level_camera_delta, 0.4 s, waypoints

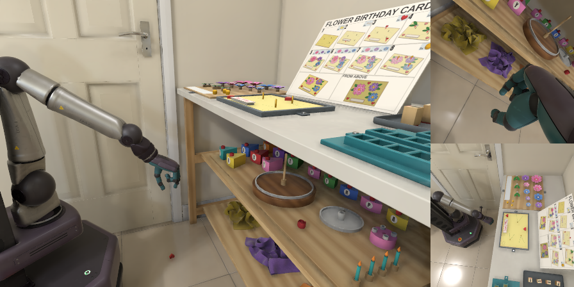R -171 427 807, 0 100 0, 95 0 32, 17, tips 15 25 124, 15 70 125, 6 44 74, -10 40 66, -22 39 60. Base. Camera 901, 0 31 95, 100 0 0

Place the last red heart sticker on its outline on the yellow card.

R475646558500500500499t500501500i501499500m500500500r500500500l500500500 B500500500
